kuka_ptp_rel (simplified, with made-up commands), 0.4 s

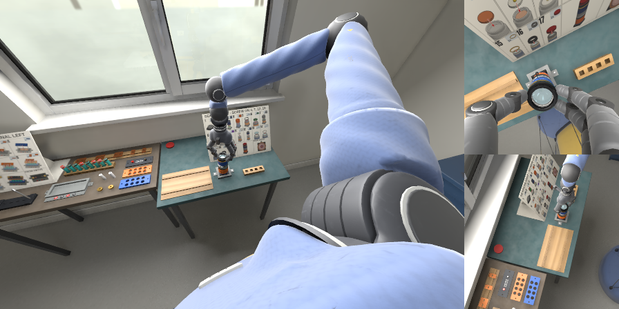R joints 112 54 -125 123 -70 2 -65, 621 -333 153, 0 0 -100, -76 -65 0, 48, tips 0 -36 176, 15 35 178, -15 34 178. Torso joints 661. Head -35 46. Camera 122 -53 757, 57 -39 -72, -57 -82 0

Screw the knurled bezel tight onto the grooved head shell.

PTP_REL {A1 -1.79, A2 0.69, A3 2.47, A4 -0.15, A5 -1.46, A6 -0.61, A7 42.13}
GRIP(33.3)
